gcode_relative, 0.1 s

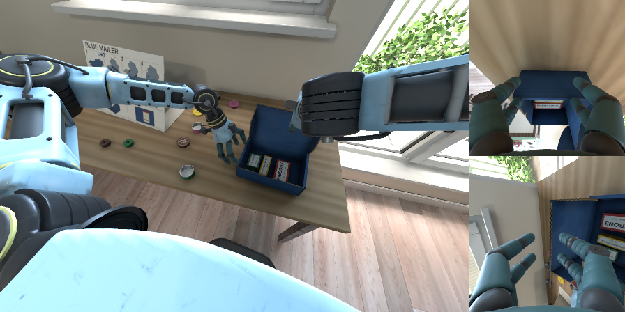R 483 -33 272, 78 -1 -62, -62 0 -78, 35, tips 19 -25 131, 19 26 131, -19 26 131, -19 -26 131. L 439 136 75, 0 -44 -90, 100 1 0, 77, tips 19 47 131, 19 -47 131, -19 -48 131, -19 47 131. Base. Head 20 55. Camera 117 26 534, 54 20 -82, 35 -94 0

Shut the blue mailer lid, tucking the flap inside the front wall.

T1 G91 G1 X5.0 Y-0.1 Z9.9 A-0.1 B8.0 C0.0 S35.3
T2 G91 G1 X0.0 Y0.0 Z0.0 A0.0 B0.0 C0.0 S77.7
